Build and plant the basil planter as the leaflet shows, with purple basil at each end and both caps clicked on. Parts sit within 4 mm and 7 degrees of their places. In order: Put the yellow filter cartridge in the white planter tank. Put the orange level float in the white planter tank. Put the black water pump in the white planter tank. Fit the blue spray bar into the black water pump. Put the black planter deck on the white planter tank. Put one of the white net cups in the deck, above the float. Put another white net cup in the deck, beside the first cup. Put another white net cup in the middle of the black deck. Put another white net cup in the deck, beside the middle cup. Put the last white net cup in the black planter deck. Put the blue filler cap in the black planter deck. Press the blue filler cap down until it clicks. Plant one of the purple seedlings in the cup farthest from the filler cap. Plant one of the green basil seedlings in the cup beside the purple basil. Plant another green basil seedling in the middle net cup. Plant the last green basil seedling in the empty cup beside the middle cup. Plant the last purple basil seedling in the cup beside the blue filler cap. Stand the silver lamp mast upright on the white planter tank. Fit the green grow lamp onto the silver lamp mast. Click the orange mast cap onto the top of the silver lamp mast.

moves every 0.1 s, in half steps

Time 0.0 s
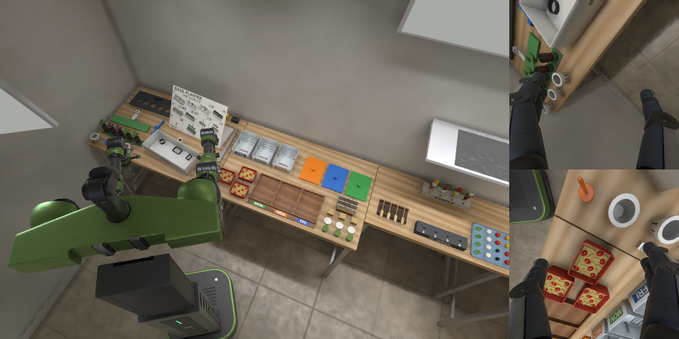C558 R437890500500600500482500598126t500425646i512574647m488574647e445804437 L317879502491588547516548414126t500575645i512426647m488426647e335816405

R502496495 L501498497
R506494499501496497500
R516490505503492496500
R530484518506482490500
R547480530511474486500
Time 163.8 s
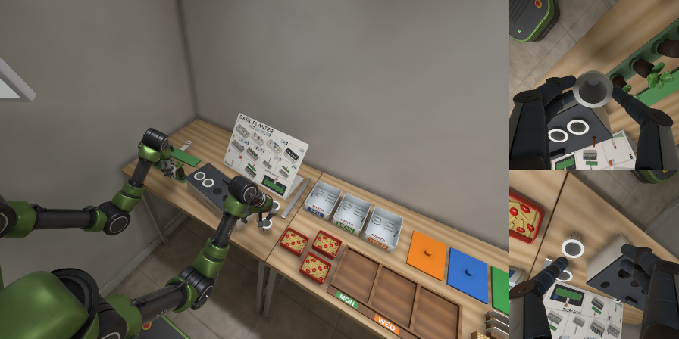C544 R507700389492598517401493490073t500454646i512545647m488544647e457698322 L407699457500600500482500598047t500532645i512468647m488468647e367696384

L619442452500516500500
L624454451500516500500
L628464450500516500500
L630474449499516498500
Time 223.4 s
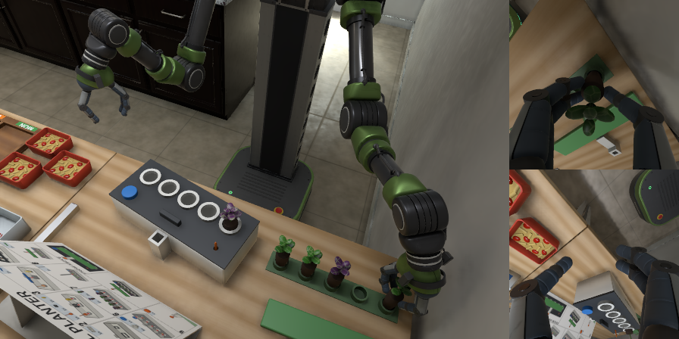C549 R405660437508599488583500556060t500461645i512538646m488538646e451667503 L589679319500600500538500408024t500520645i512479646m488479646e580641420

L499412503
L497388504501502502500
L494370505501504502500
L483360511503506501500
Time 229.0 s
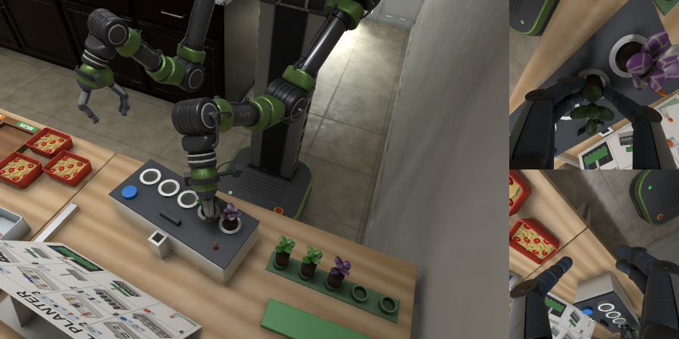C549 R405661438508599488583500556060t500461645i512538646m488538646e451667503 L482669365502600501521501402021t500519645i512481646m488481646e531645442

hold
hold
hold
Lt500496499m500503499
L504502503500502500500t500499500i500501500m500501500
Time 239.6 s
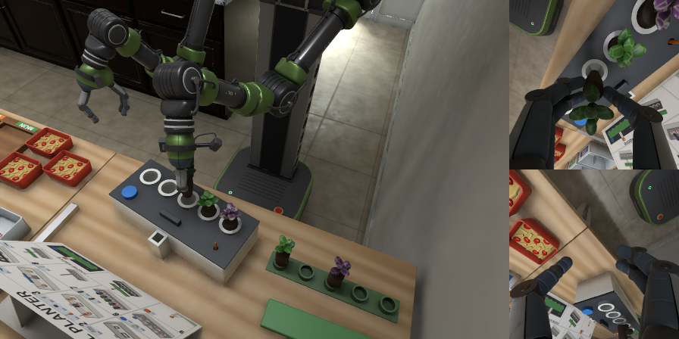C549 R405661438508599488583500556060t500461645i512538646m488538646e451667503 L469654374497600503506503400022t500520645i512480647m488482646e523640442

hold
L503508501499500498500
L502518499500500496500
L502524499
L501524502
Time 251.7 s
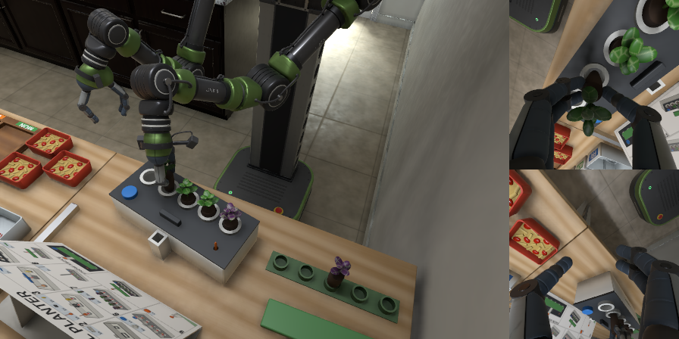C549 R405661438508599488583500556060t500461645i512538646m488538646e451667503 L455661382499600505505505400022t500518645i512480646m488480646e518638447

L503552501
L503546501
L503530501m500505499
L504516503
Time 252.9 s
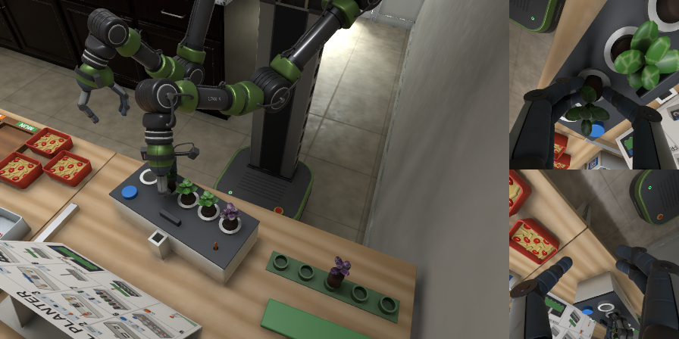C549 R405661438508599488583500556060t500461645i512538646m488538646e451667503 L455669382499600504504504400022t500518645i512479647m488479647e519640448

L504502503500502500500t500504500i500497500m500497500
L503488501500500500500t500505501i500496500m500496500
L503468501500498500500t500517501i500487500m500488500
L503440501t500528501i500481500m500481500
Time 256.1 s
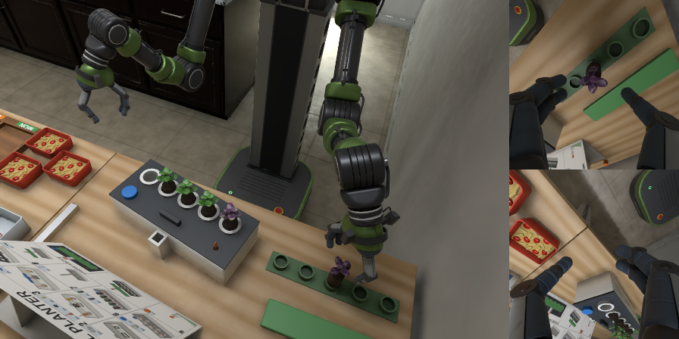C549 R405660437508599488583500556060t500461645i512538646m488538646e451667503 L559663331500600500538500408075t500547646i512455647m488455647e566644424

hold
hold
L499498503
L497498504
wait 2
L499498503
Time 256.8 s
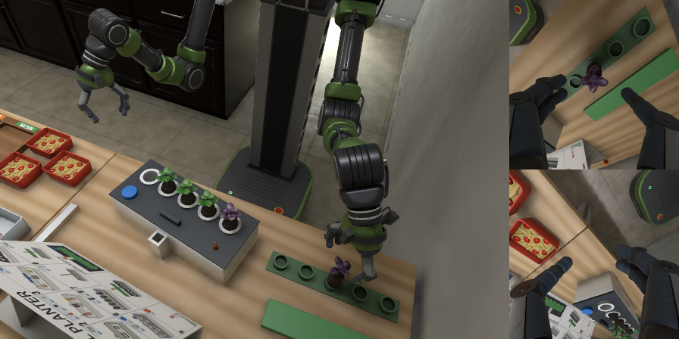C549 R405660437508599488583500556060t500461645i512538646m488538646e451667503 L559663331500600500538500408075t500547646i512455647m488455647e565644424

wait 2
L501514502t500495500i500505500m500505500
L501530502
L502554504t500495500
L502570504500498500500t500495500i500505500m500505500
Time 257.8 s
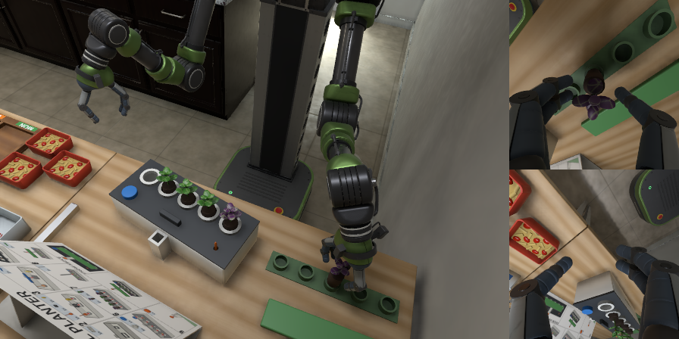C549 R405660437508599488583500556060t500461645i512538646m488538646e451667503 L559678331500600500539500408056t500537646i512464647m488464647e566649428

L501526502t500495500i500505500m500505500
Lt500495500i500505500m500505500
Lt500495500i500506500m500505500
Lt500495500i500506500m500506500
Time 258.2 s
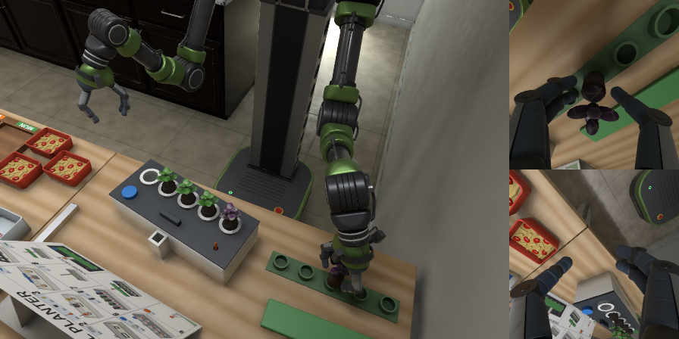C549 R405660437508599488583500556060t500461645i512538646m488538646e451667503 L559681331500600500539500408045t500531646i512469647m488469647e566650429

Lt500495500i500506500m500506500
Lt500495500i500506500m500506500
Lt500495500i500506500m500506500
Lt500495500i500506500m500506500
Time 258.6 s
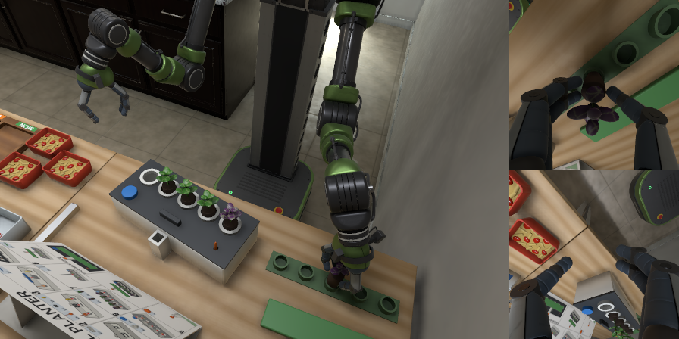C549 R405661437508599488583500556060t500461645i512538646m488538646e451667503 L559681331500600500539500408032t500525646i512476647m488476647e566650429

Lt500495500i500506500m500506500
Lt500498500i500506500m500506500
Li500502499m500501499
Lt500495498i500504498m500503498
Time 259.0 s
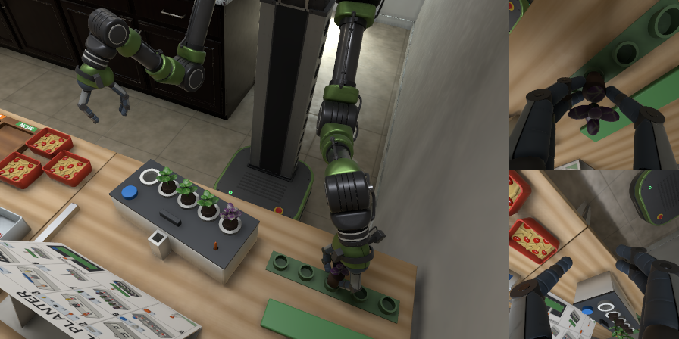C549 R405660437508599488583500556060t500461645i512538646m488538646e451667503 L559681331500600500539500408027t500524646i512480647m488480647e566650429

Lt500491497i500505498m500504498
hold
Lt500493498
Lm500505499
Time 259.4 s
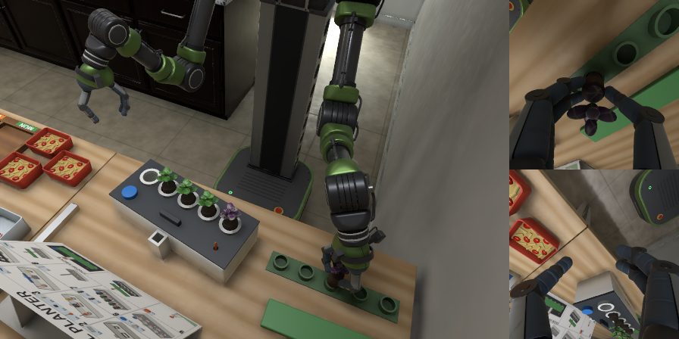C549 R405660437508599488583500556060t500461645i512538646m488538646e451667503 L559681331500600500539500408024t500521645i512480647m488480646e566650429

L500496504
L499482503
L501464502
L501436502500502500500
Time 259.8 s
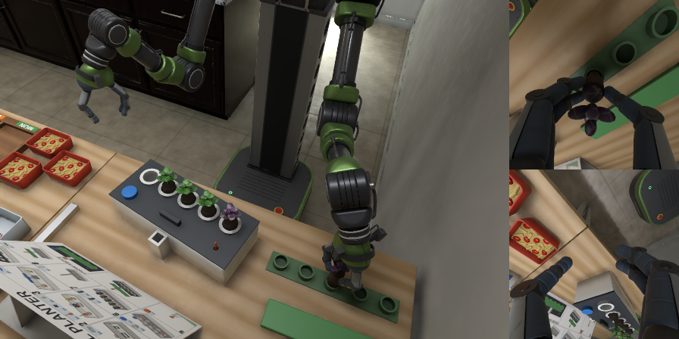C549 R405660437508599488583500556060t500461645i512538646m488538646e451667503 L559678331500600500539500408023t500521645i512481647m488481646e566649429

L499412503
L497388504502504499500
L492368506i500506499m500505499
L479360513500504500500
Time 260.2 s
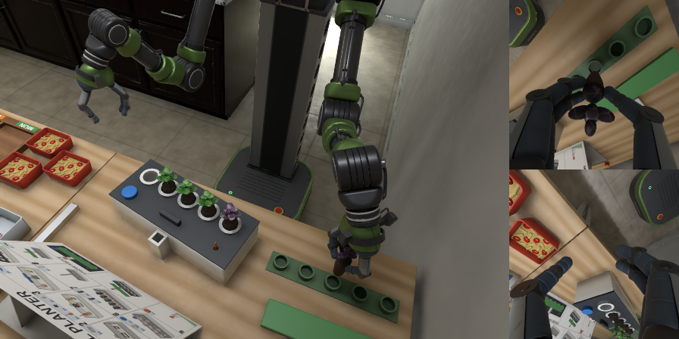C549 R405660437508599488583500556060t500461645i512538646m488538646e451667503 L558661331500600501537500407022t500521645i512481647m488481646e565645425

L465360520500504500500
L442372532500504500500
L421390542500504500500
L402412554500504500500
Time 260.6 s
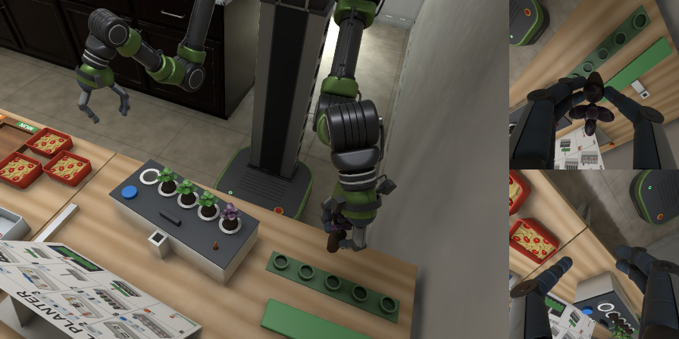C549 R405660437508599488583500556060t500461645i512538646m488538646e451667503 L549642336500600500535500406022t500521645i512482647m488482647e560638420

L388430561502504499500
L379446566502504499500
L374458566503506501500
L373468569
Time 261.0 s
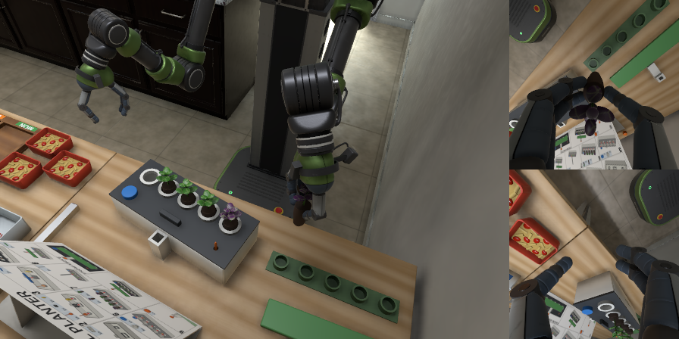C549 R405661437508599488583500556060t500461645i512538646m488538646e451667503 L530633346500600501533500406022t500521645i512482647m488482646e549635421

L371476569501504502500
L370482570500504500500
L370486570500504500500
L370488570500506500500
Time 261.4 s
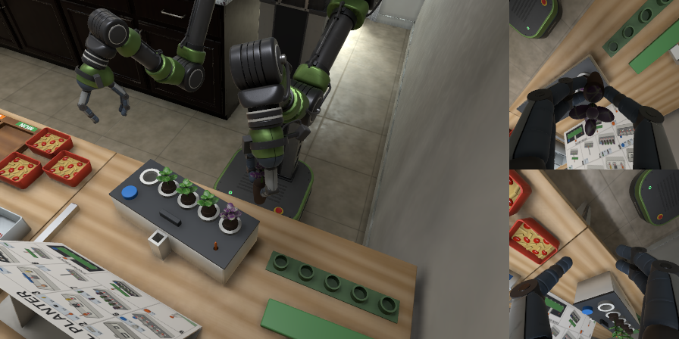C549 R405661437508599488583500556060t500461645i512538646m488538646e451667503 L509631356501600501531501405022t500521645i512482647m488482646e538634426

L371492569
L371496569501504502500
L371498569501504502500
L371500569501504502500
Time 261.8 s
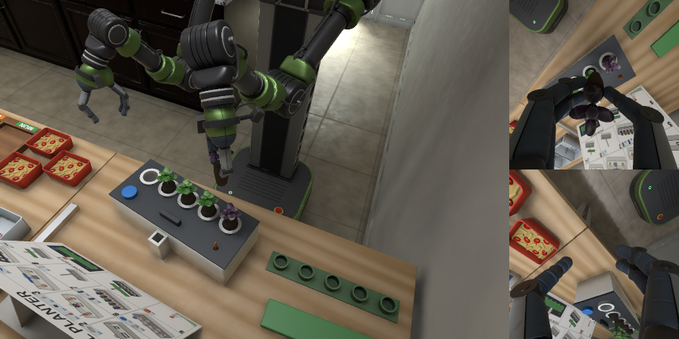C549 R405661438508599488583500556060t500461645i512538646m488538646e451667503 L488630367500600501528501404022t500521645i512482647m488482646e526632432

L370502570501506502500
L371506569
L371512569501506502500
L373516569
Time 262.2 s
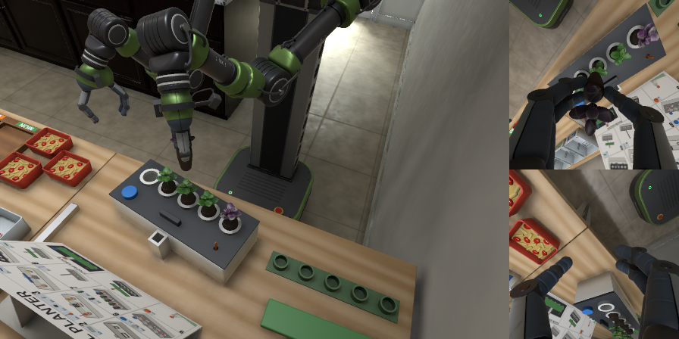C549 R405661438508599488583500556060t500461645i512538646m488538646e451667503 L467631378500600501526501403022t500521645i512482647m488482646e516628439

L373522569500504500500
L379536566500504500500
L386552562500504500500
L411578550501504502500
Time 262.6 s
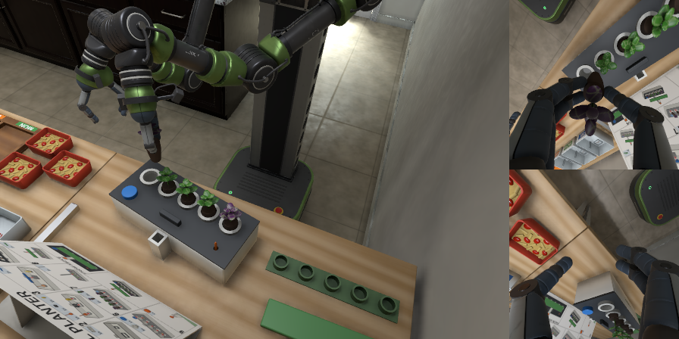C549 R405661438508599488583500556060t500461645i512538646m488538646e451667503 L448638388501600502524501403022t500521645i512482647m488482646e507623446

L438596536501504502500
L468598521499504503500
L486582512
L498552505
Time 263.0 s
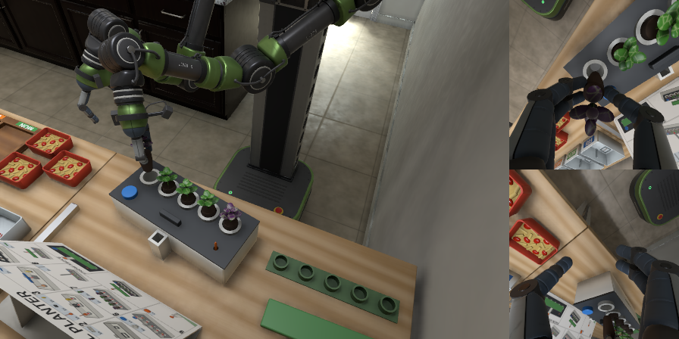C549 R405661437508599488583500556060t500461645i512538646m488538646e451667503 L442652391500600502522502402022t500521645i512482647m488482646e506626451

hold
hold
hold
L503500501
hold
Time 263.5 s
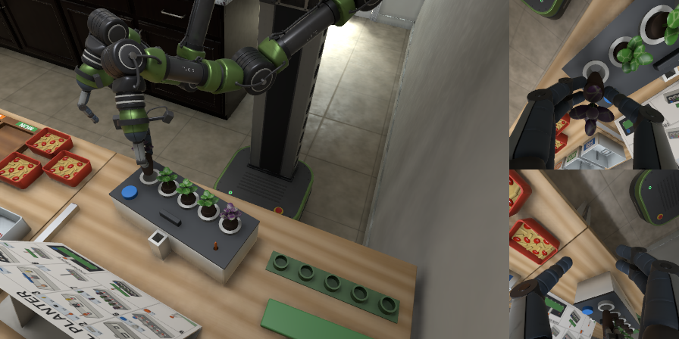C549 R405661438508599488583500556060t500461645i512538646m488538646e451667503 L441655392500600501522501402022t500521645i512482647m488482646e507628451

L503500501502500499500
L505504497504500498500
L507510496505500497500
L507516496505500497500
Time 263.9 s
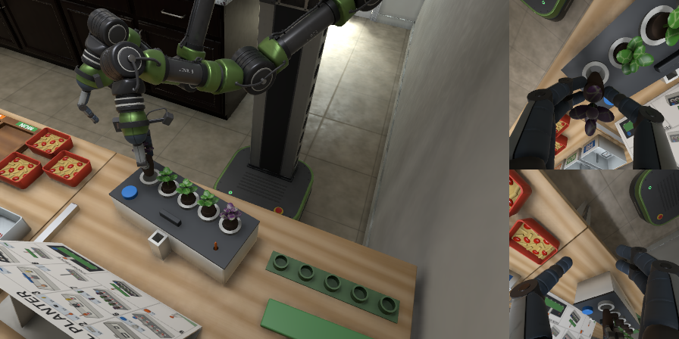C549 R405661438508599488583500556060t500461645i512538646m488538646e451667503 L442656391501600503522503402022t500521645i512482647m488482646e507627451

L505518497
L504520498
L503524501
L504538503
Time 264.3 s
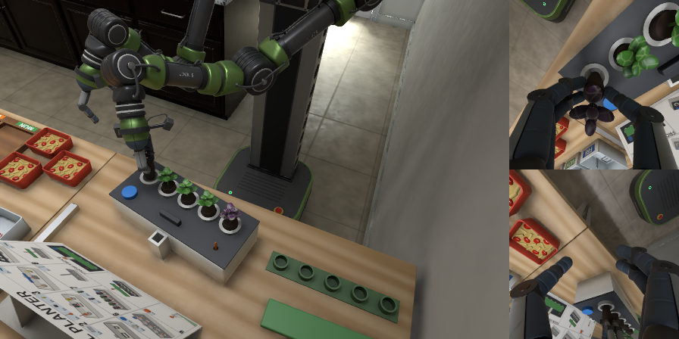C549 R405661438508599488583500556060t500461645i512538646m488538646e451667503 L442659391501600505522504403022t500521645i512482647m488482646e507627450

L504550503
L504554503i500505497
L503548501
L503532501
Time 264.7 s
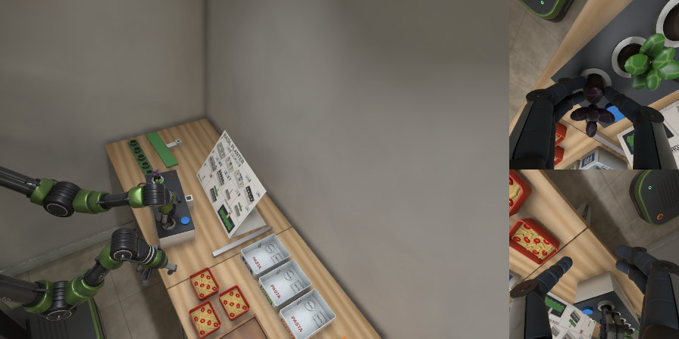C546 R445771377500599514400500502060t500461645i512538646m488538646e370777350 L442778437496600497539504592022t500521645i512482646m488482646e353740426

hold
hold
hold
L496504500500502500500t500497499i500504499m500503499
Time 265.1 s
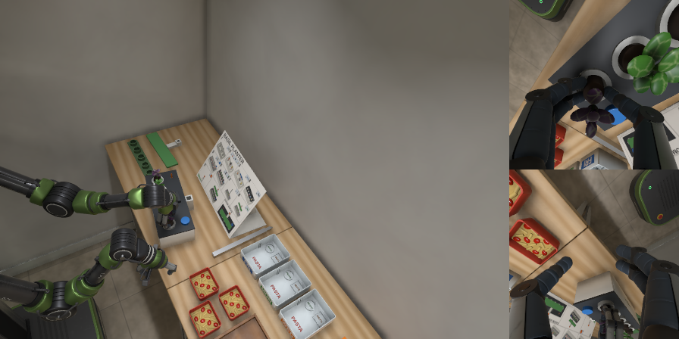C546 R445771377500599514400500502060t500461645i512538646m488538646e370777350 L442779437497600497539504592021t500520645i512482646m488482646e352741426

Lt500499500i500501500m500501500
Lt500501500i500499500m500499500
L496500500t500502500i500498500m500498500
L497488501t500504500i500497500m500497500
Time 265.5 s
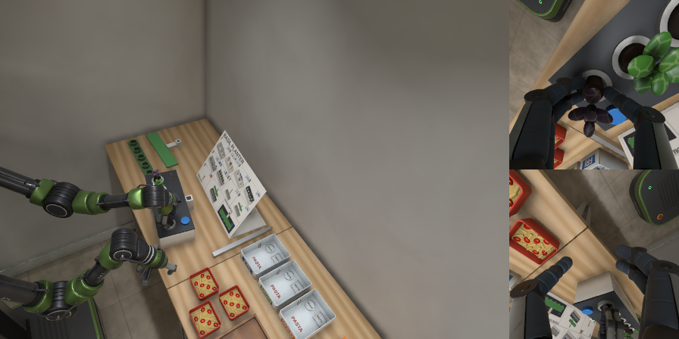C546 R445771377500599514400500502060t500461645i512538646m488538646e370777350 L442779437497600498539504592024t500521644i512480646m488480647e352741426

L497472501t500505501i500496500m500496500
L496448503500498500500t500514501i500487500m500486500
L496430500t500513501i500486500m500486500
L493418496499504497500
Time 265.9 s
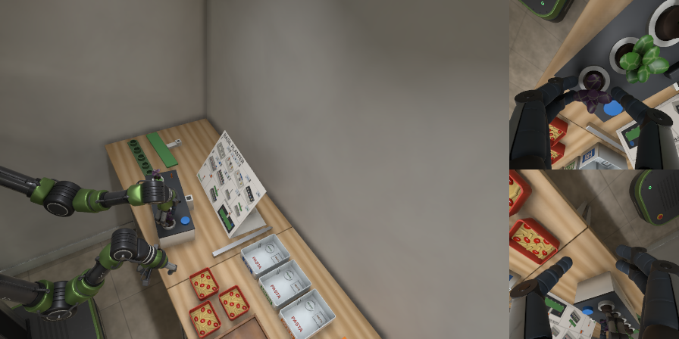C546 R445771377500599514400500502060t500461645i512538646m488538646e370777350 L442772437497600497539504592049t500534646i512468646m488468647e353739426

L491414491499510493500
L487424482499518486500
L483440477499524481500
L481456476499524481500
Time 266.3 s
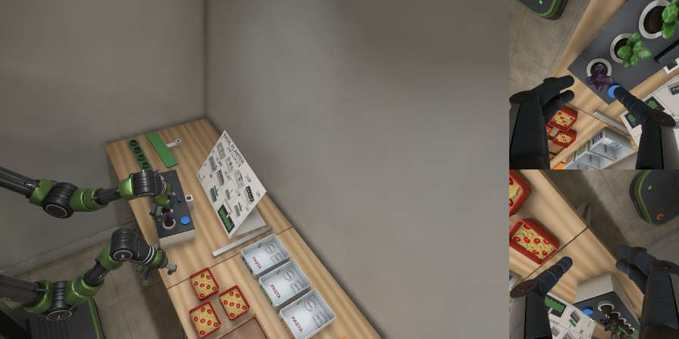C546 R445771377500599514400500502060t500461645i512538646m488538646e370777350 L441760434504600497548501588055t500536646i512465646m488465647e352741425

L483468480499522486500
L489480487498514490500
L492490494
hold
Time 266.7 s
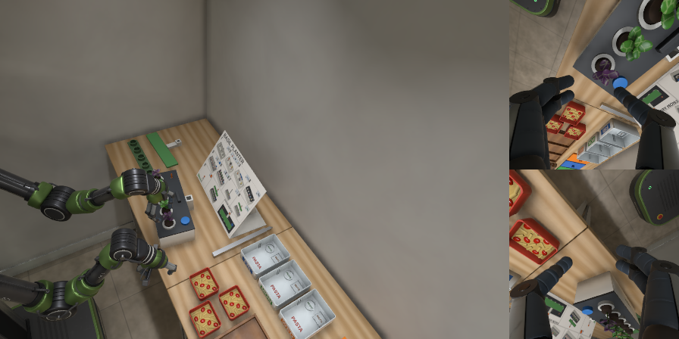C546 R445771377500599514400500502060t500461645i512538646m488538646e370777350 L439757432509600496554499584055t500536646i512465646m488465647e350745425

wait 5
L496498503
hold
hold
B503499496
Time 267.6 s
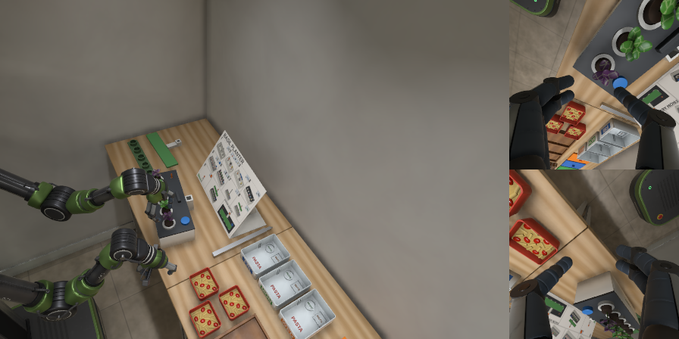C546 R445771377500599514400500503060t500461645i512538646m488538646e370777350 L439757432509600495554499584055t500536646i512465646m488465647e350745425

B512497484
B524493468
B534489453
L509506500 B541486444
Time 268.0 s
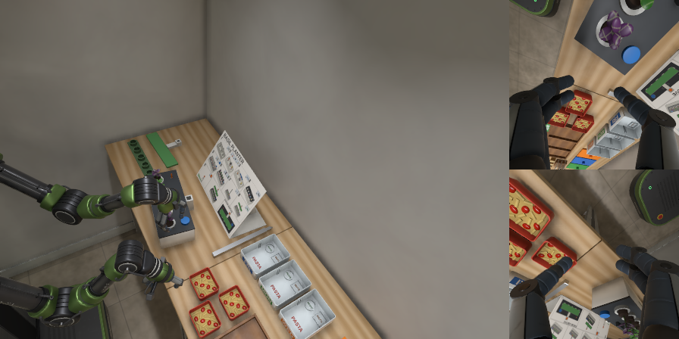C546 R455770363502599514401500513060t500461645i512538646m488538646e376777345 L455757418509599494563499578055t500536646i512465646m488465647e363745421

B544485440
B542486442
B536489450
B526492463
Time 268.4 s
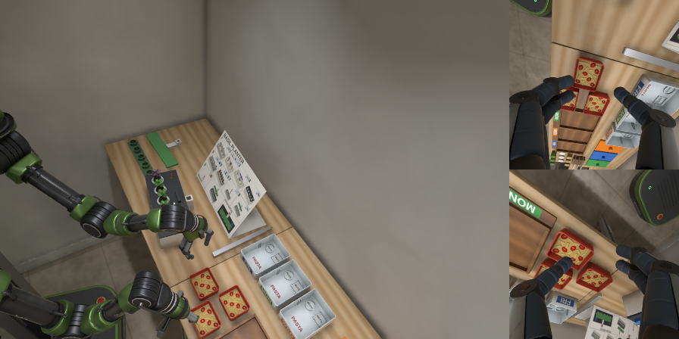C546 R470771338503599514404499529060t500461645i512538646m488538646e389777333 L479758392507600494575499566055t500536646i512465646m488465647e388745411

B514495479
hold
R494496503500500500500
hold
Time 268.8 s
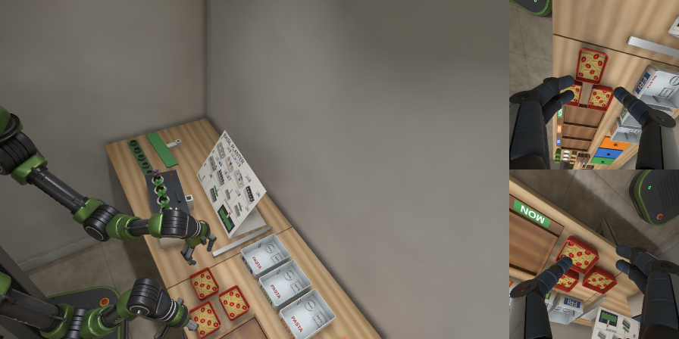C546 R470770335504599514405500531060t500461645i512538646m488538646e391777330 L480757389507599493576499565055t500536646i512465646m488465647e393745408

hold
R504502500
hold
hold
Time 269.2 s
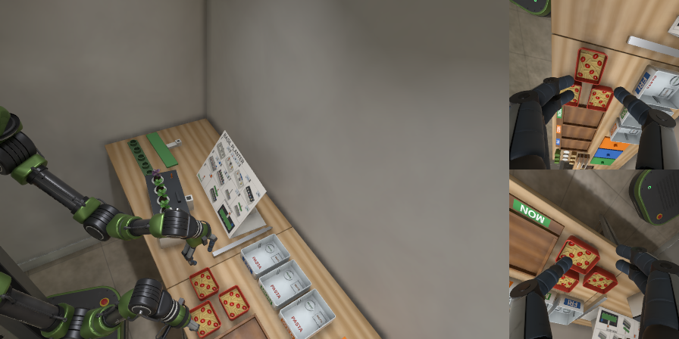C546 R471771335504599514405499531060t500461645i512538646m488538646e391777330 L481758389507600493576499565055t500536646i512465646m488465647e393745408

hold
hold
hold
hold
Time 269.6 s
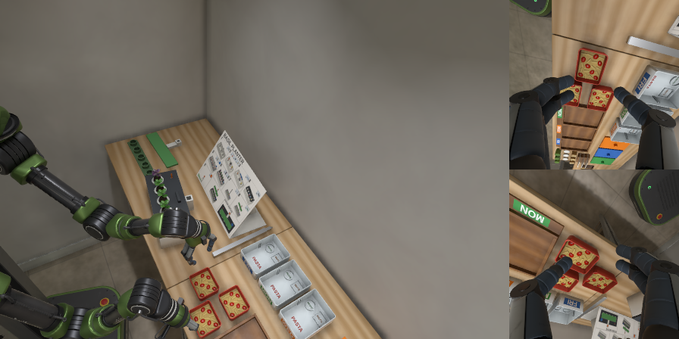C546 R470771335504599514405499531060t500461645i512538646m488538646e391777330 L481757389507600493576499565055t500536646i512465646m488465647e393745408

hold
hold
R499498506504504500500t500504500i500496500m500496500 L496490516496494498500
R501498514512510499500t500512500i500488500m500488500 L496478534492488494500
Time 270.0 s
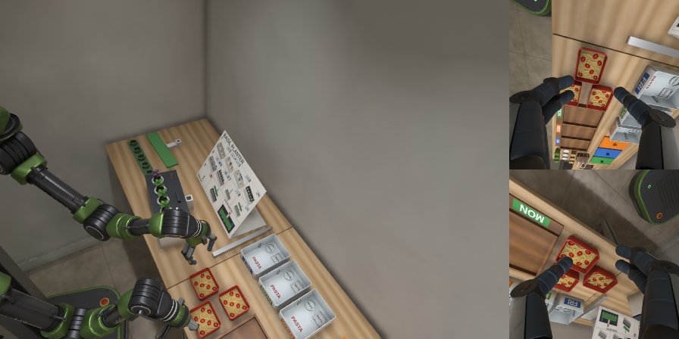C546 R471771335504599515405499532057t500462645i512536646m488536646e391777330 L481757390508599493575499566055t500536646i512465646m488465647e393745408

R508498524521516500500t500512500 L494464558485480490500
R511498531530522500500t500508500i500493500m500493500 L496452577481474485500
R514500537536528501500t500504499m500497499 L494442592476468481500
R515500540538530502500t500503500i500497500m500497500 L494436601475464478500
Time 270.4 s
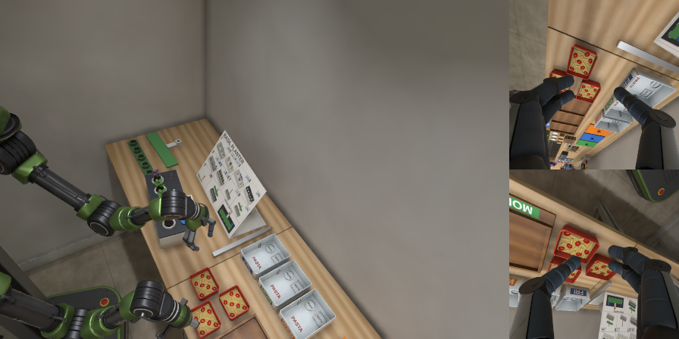C546 R473771340506595530410493543037t500473645i512527647m488527646e391777330 L481749401518597484565501576055t500536646i512465646m488465647e393747414

R514500541539532503500t500502500i500498500m500499500 L493434603476462476500
R514500541539532503500t500505499i500496499m500497500 L492434605476462476500
R514500541539532503500t500501500i500499500m500499500 L493434603477462474500
R516502542538532504500t500503499i500497499m500497499 L492434605480462474500
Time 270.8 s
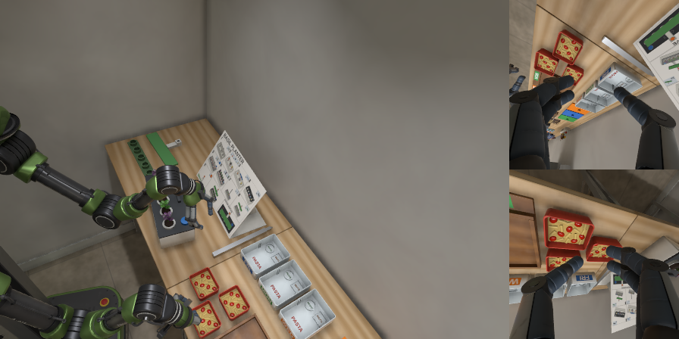C546 R476771347512587548419481555031t500476645i512524646m488525646e391777329 L481739417535591477548504588055t500536646i512465646m488465647e394750423

R516502542540532505500t500499501i500499501m500499501 L492436605481462472500
R516502542539534507500t500502500i500499500m500498500 L493436603484462471500
R514502541539534507500t500505499i500497499m500496499 L493436603485462469500
R513502543538534509500t500499500i500500501m500499500 L494436601486462470500
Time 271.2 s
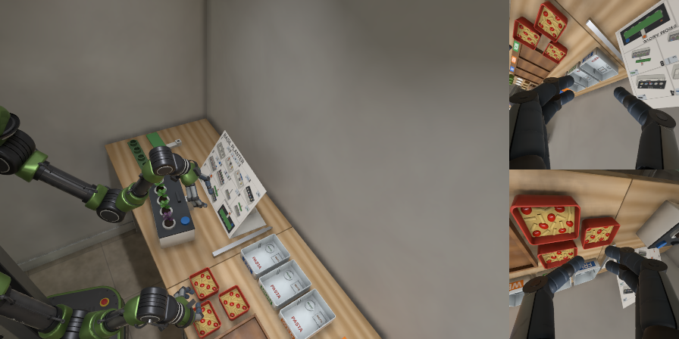C546 R479772354519576563431465563026t500479644i512522646m488522646e389778329 L481729433553582478530506595055t500536646i512465646m488465647e394751431

R513502543538534509500i500501501 L492436600487462468500
R513502543536534510500i500501501m500502501 L493440594489464469500
R514502541536534510500 L494448580492470473500
R514502541536534512500 L494460562495476479500
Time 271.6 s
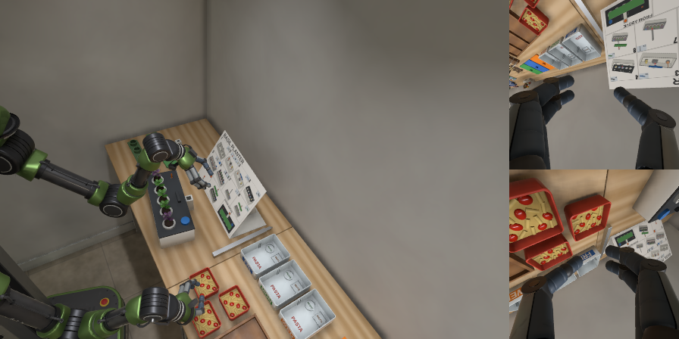C546 R482772361528563572445449566031t500476645i512524647m488523647e387779330 L481720448569571484513509599055t500536646i512465646m488465647e394751437

R516502542536534512500 L496474538
R516504542536534512500 L496486520
R513504543535534514500
R513504543535534514500
